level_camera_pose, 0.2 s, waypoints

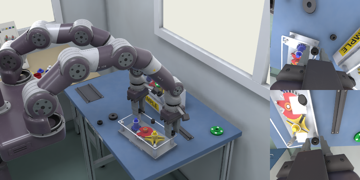R 115 918 1103, -1 100 -1, 78 1 62, 36. L -23 920 1268, 0 100 -2, 66 1 75, 36. Base. Camera 998, -2 54 84, 100 4 0
R529730526499600499578501562036 L494730567500600498566501575036 B500500500

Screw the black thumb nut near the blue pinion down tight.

R529729526499600499579501562000 L494730567500600498566501575000 B499500500
